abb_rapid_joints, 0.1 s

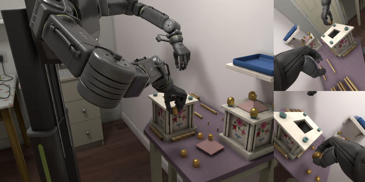R joints 61 53 -94 127 29 -54 55, 415 -100 162, 1 0 -100, 82 57 1, 17, tips 13 24 104, 20 53 105, 6 53 105, -8 34 48, -18 34 44. L joints 95 67 -116 108 108 -36 -38, 468 230 221, 0 0 -100, -42 91 0, 25, tips 12 -20 104, 20 -58 105, 5 -58 105, -8 -33 55, -18 -33 50. Torso joints 849. Base. Camera 352 -877 555, -8 92 -37, 100 6 -6
T_ROB_R: MoveAbsJ [61.3,52.8,-94.0,126.5,29.0,-54.2,54.8], vmax, fine, tool0;
T_ROB_R: g_MoveTo 17.0;
T_ROB_R: Set_thumb [12.8,23.5,104.4];
T_ROB_R: Set_index [20.0,53.4,105.3];
T_ROB_R: Set_middle [5.7,52.7,105.1];
T_ROB_R: Set_ring [-8.0,33.7,48.5];
T_ROB_R: Set_little [-18.0,34.2,43.5];
T_ROB_L: MoveAbsJ [94.8,66.8,-116.5,108.2,108.2,-35.9,-38.2], vmax, fine, tool0;
T_ROB_L: g_MoveTo 24.9;
T_ROB_L: Set_thumb [12.3,-20.3,104.2];
T_ROB_L: Set_index [19.8,-57.9,105.1];
T_ROB_L: Set_middle [4.9,-57.8,105.0];
T_ROB_L: Set_ring [-8.0,-33.4,55.0];
T_ROB_L: Set_little [-18.0,-32.9,49.9];
Set_torso [848.6];
Set_base [0.0,0.0,0.0];

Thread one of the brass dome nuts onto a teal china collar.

T_ROB_R: MoveAbsJ [66.7,44.8,-91.1,127.5,35.9,-62.4,55.3], vmax, fine, tool0;
T_ROB_R: g_MoveTo 2.3;
T_ROB_R: Set_thumb [14.6,38.4,100.3];
T_ROB_R: Set_index [18.5,44.9,102.5];
T_ROB_R: Set_middle [5.4,46.6,102.9];
T_ROB_R: Set_ring [-8.0,34.7,47.7];
T_ROB_R: Set_little [-18.0,35.1,42.7];
T_ROB_L: MoveAbsJ [94.8,66.8,-116.5,108.2,108.2,-35.9,-38.3], vmax, fine, tool0;
T_ROB_L: g_MoveTo 25.3;
T_ROB_L: Set_thumb [13.0,-19.6,104.2];
T_ROB_L: Set_index [19.8,-57.8,105.1];
T_ROB_L: Set_little [-17.8,-33.0,49.9];
Set_base [0.1,0.1,0.0];
